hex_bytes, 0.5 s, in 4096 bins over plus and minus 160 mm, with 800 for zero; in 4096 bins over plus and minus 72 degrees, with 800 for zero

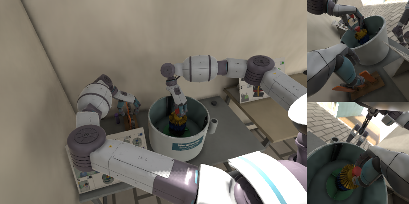R 131 734 728, 0 100 1, 35 1 -94, 37, tips 21 27 153, 34 84 155, 9 84 154. L -172 760 752, 0 100 -1, -97 0 -25, 58, tips 22 -19 153, 33 -97 155, 9 -97 154. Base. Camera 1021, -2 67 74, 100 3 0

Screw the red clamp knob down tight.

7FB80280F8027FAABCD7B80A8BC7D97F17997E57F47BD7E4800800800800800800834800800800800800800800800800800800800
